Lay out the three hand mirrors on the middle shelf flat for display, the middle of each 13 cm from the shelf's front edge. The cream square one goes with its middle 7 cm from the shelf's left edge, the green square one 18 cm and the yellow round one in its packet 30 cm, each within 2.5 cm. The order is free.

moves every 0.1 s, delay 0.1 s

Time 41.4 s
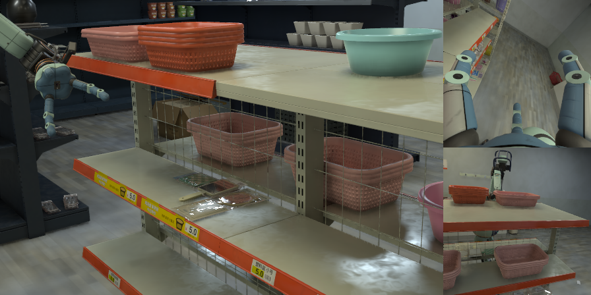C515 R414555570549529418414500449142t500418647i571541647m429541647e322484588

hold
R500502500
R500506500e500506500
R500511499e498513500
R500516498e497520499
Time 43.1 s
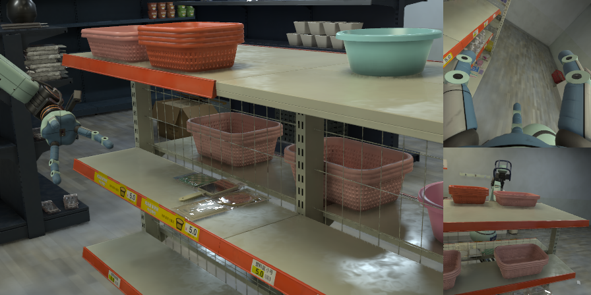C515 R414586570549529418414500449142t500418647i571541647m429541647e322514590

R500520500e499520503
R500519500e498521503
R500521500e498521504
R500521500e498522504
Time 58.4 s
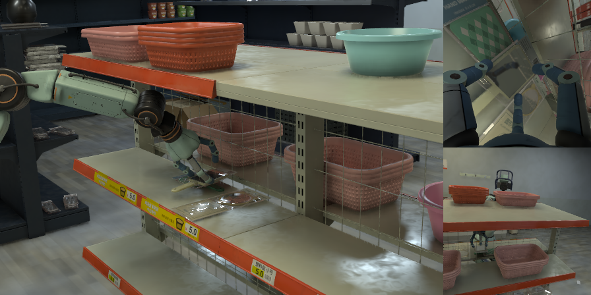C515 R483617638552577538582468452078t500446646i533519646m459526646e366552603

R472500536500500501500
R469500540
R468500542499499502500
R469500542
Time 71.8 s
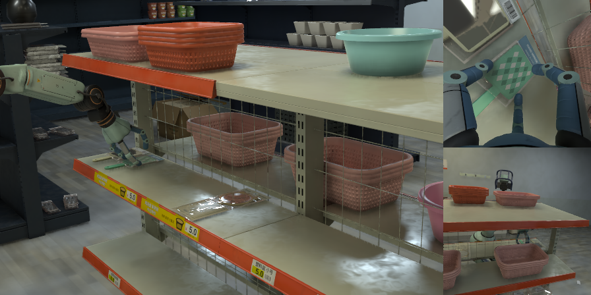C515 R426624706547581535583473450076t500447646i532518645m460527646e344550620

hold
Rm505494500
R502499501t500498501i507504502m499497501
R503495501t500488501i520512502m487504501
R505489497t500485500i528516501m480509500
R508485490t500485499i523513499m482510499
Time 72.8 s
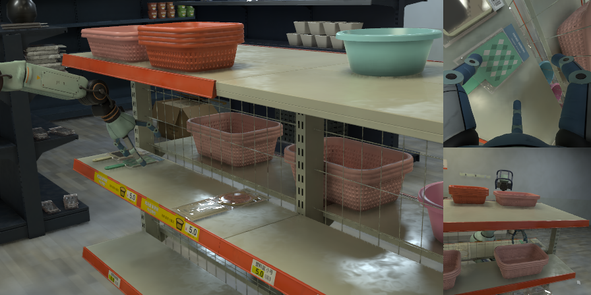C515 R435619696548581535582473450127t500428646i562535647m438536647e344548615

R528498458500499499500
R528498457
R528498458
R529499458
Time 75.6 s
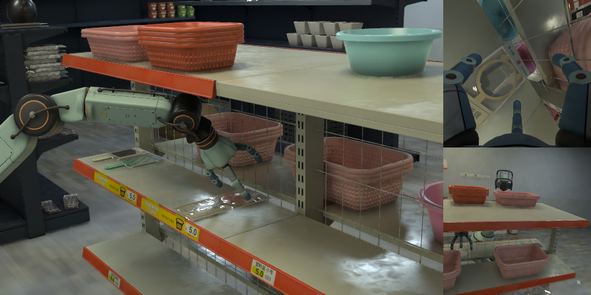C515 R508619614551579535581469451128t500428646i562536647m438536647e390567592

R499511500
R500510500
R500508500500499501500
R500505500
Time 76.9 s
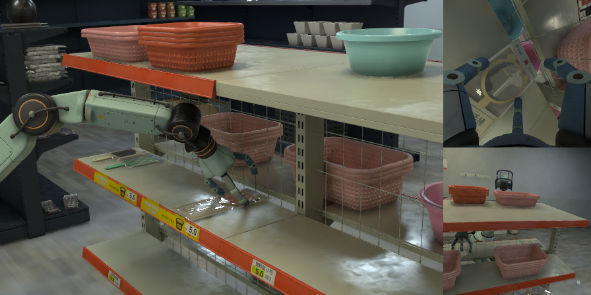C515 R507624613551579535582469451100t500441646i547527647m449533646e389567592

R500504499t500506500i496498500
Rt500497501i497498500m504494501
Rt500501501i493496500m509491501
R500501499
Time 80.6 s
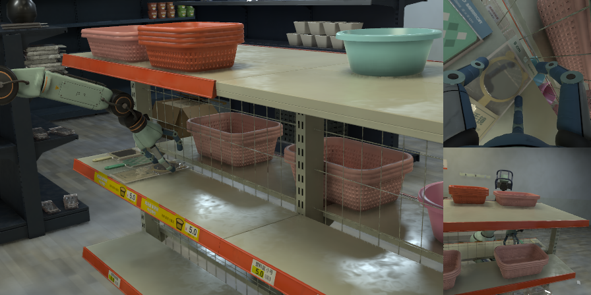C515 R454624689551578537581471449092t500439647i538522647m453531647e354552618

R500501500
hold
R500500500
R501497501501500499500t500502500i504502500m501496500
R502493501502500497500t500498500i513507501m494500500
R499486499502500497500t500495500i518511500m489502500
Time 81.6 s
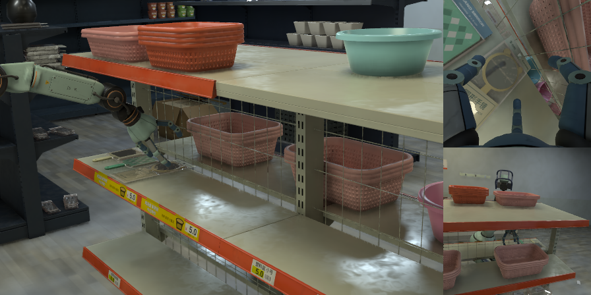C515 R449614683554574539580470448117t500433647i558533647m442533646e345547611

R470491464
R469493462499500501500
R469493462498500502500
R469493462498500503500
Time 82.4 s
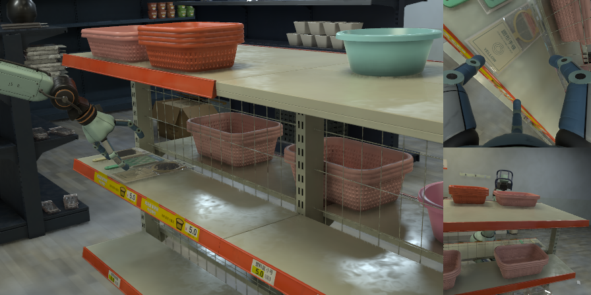C515 R423607650552577538581471449118t500433647i558533647m442533646e313539593

R477495472
R483496480
R489497486
R495499493
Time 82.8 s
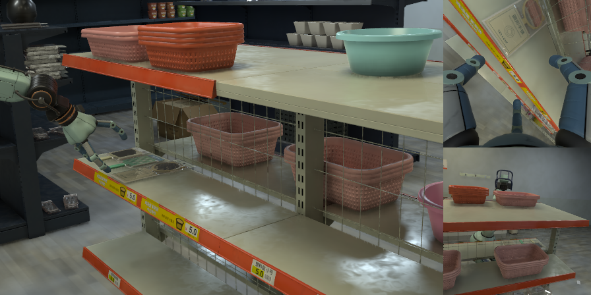C515 R415606640551577538581471449118t500433647i558533647m442533646e302540590

hold
hold
R500500500
hold
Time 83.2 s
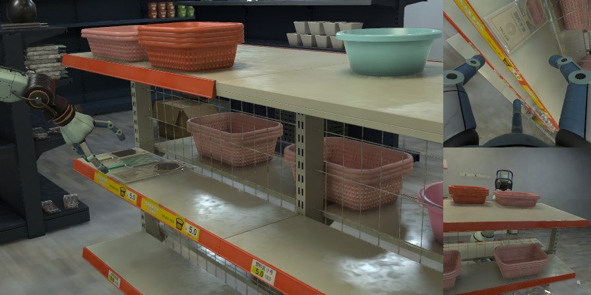C515 R415606640551578537581472449118t500433647i558533647m442533646e302540590

hold
hold
hold
hold
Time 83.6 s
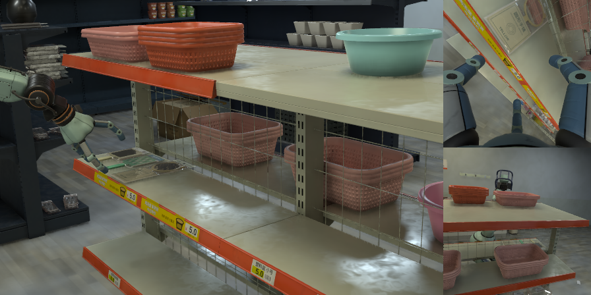C515 R415606640551578537581472449118t500433647i558533647m442533646e302540590

done
